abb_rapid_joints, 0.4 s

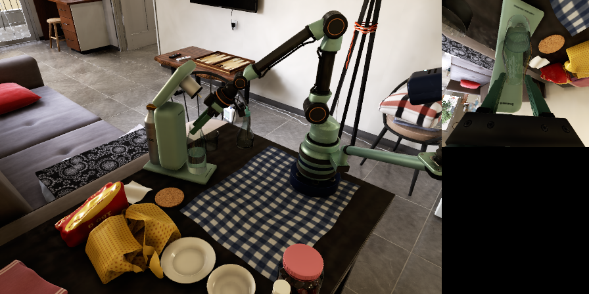R joints 9 -6 136 10 0, 429 -69 204, 64 -10 -76, 16 99 0, 44. Camera 391 881 743, -5 -83 -55, -100 5 0
MoveAbsJ [9.2,-6.4,135.8,10.2,0.0], vmax, fine, tool0;
g_MoveTo 43.8;

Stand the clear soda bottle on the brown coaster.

MoveAbsJ [6.9,-11.0,137.4,13.4,0.3], vmax, fine, tool0;
g_MoveTo 37.8;
